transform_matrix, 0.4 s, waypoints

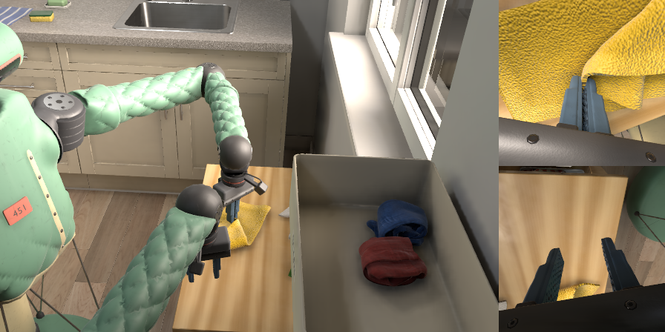R 592 -24 117, -3 13 -99, -87 -49 -3, 43. L 553 283 23, -2 -3 -100, -47 -88 4, 3. Camera 897 -751 933, -23 79 -56, 96 29 3
right matrix: 0.488 -0.872 -0.034 0.592 -0.863 -0.488 0.132 -0.024 -0.132 -0.035 -0.991 0.117; gripper: 0.043
left matrix: 0.885 -0.465 -0.022 0.553 -0.466 -0.884 -0.031 0.283 -0.005 0.038 -0.999 0.023; gripper: 0.003

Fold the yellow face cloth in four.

right matrix: 0.488 -0.872 -0.034 0.592 -0.863 -0.488 0.133 -0.024 -0.132 -0.035 -0.991 0.117
left matrix: 0.889 -0.458 -0.019 0.550 -0.459 -0.888 -0.027 0.274 -0.005 0.032 -0.999 0.037; gripper: 0.002
